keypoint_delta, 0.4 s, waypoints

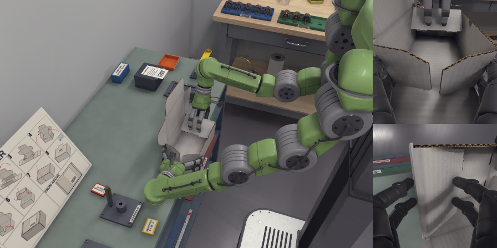R 70 1010 1016, -11 96 -27, -36 -30 -89, 57, tips 18 -38 146, 18 35 146, -18 35 146, -18 -39 146. L 10 1039 871, 36 28 89, 93 0 -38, 126, tips 18 79 144, 18 -79 144, -18 -75 146, -18 77 145. Base. Camera 1921, 2 70 71, 100 -2 0

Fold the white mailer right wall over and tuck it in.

R492508480514493532525527558t500507499i500490499m500490499r500510499 L501500501495501502504501499t500496502i500506502m500506502r500494502 B500500500
